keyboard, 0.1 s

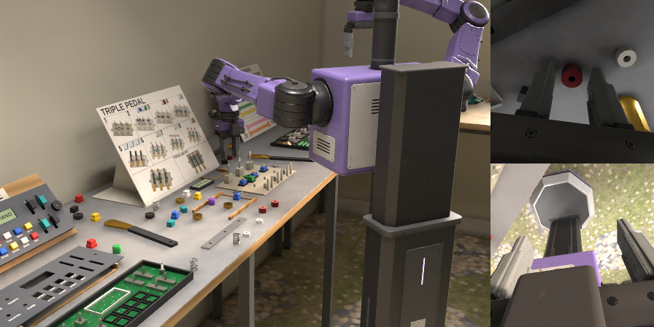R 360 211 1828, 0 100 0, 92 0 39, 94. L -56 579 1978, 0 100 0, 83 0 55, 37. Base. Camera 597, 0 30 96, 100 0 0

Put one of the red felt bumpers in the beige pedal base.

L> x21
